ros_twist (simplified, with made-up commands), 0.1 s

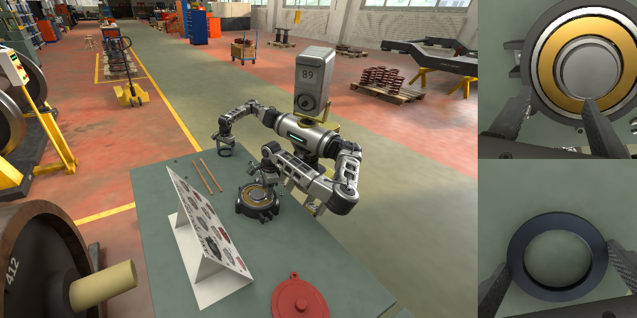R 226 -423 12, 0 0 -100, 28 -96 0, 103. L 358 68 113, 1 0 -100, -46 -89 0, 56. Base. Camera 888 539 774, -51 -64 -58, -78 62 0

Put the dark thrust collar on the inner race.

right_twist: {linear: {x: 0.000, y: 0.000, z: 0.000}, angular: {x: 0.00, y: 0.00, z: 0.00}}
right_gripper: {position: 0.097}
left_twist: {linear: {x: 0.116, y: 0.244, z: 0.013}, angular: {x: 0.02, y: 0.01, z: 1.47}}
left_gripper: {position: 0.056}
cmd_vel: {linear: {x: 0.000, y: 0.000}, angular: {z: 0.00}}
